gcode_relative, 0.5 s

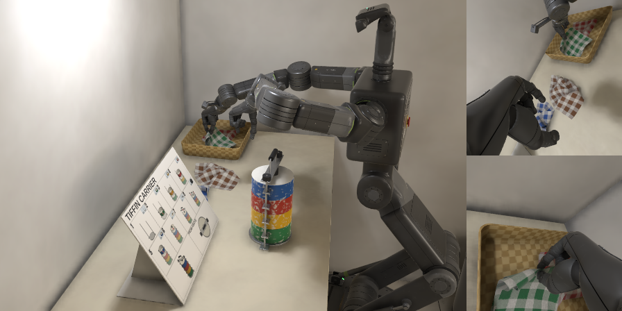R 714 -167 84, 2 -1 -100, 88 -47 2, 0, tips 12 39 123, 18 52 125, 6 45 63, -10 43 56, -22 42 51. L 434 137 248, 0 0 -100, -91 42 0, 36, tips 15 -12 125, 15 -82 126, 6 -44 74, -10 -40 66, -21 -39 60. Base. Camera -140 1652 954, 34 -83 -44, -93 -38 0

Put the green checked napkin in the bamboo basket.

T1 G91 G1 X7.2 Y-1.3 Z-8.6 A0.8 B-1.2 C-1.1 S0.0
